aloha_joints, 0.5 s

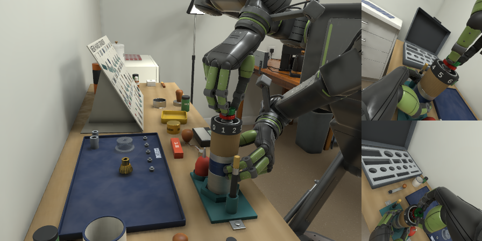R joints 106 16 -97 96 69 -75 76, 521 23 196, 1 0 -100, 99 14 1, 19, tips 15 30 124, 23 65 125, 6 64 125, -10 41 58, -21 40 53. L joints 91 0 -127 103 32 -109 -144, 519 25 73, 89 -23 -39, -24 -97 0, 47, tips 16 -15 124, 24 -77 125, 7 -78 125, -10 -42 56, -22 -42 51. Torso joints 360. Base. Camera 859 405 350, -49 -80 -35, -86 51 3
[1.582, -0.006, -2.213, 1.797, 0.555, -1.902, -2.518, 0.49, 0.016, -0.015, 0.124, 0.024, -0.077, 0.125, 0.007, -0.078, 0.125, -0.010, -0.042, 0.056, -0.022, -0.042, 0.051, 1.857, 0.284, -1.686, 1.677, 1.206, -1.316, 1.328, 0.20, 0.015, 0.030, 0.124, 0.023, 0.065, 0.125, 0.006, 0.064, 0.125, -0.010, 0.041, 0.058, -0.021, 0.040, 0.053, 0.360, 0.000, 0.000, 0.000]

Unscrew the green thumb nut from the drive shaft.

[1.580, -0.007, -2.214, 1.796, 0.554, -1.900, -2.518, 0.34, 0.015, -0.047, 0.116, 0.022, -0.059, 0.121, 0.006, -0.061, 0.121, -0.010, -0.042, 0.056, -0.021, -0.041, 0.052, 1.727, 0.421, -1.556, 1.542, 1.652, -1.005, 0.088, 0.05, 0.015, 0.041, 0.121, 0.022, 0.058, 0.123, 0.006, 0.059, 0.123, -0.010, 0.044, 0.056, -0.021, 0.042, 0.051, 0.360, 0.000, 0.000, 0.000]
